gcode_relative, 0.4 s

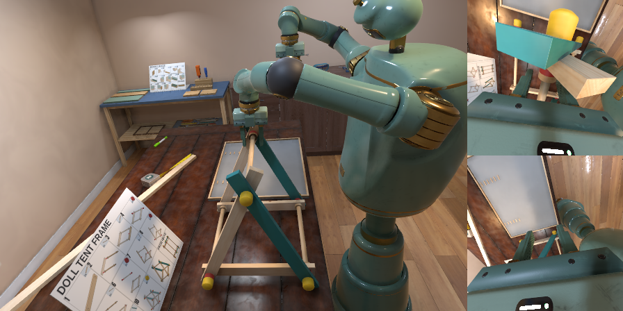R 286 -385 483, 0 0 -100, -100 7 0, 46. L 436 -47 346, 1 0 -100, -100 -1 -1, 48. Base. Camera 337 909 825, 16 -86 -48, -99 -11 -12

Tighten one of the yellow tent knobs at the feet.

T2 G91 G1 X0.2 Y0.2 Z48.1 A0.1 B0.5 C0.0 S47.6
